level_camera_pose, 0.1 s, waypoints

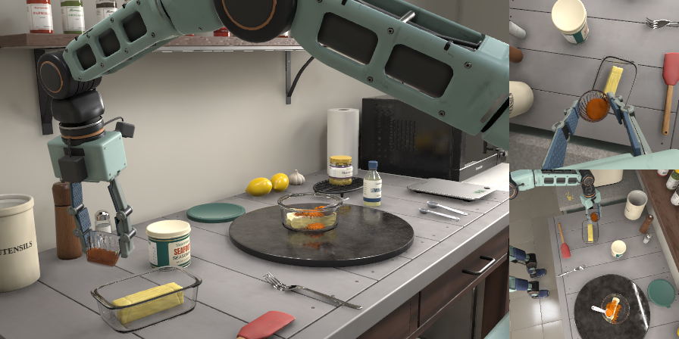R -248 290 827, 6 98 19, 95 1 -31, 60. Camera 422, 0 21 98, 100 2 0
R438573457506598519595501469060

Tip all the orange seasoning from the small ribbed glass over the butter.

R441575447500600501592500460050
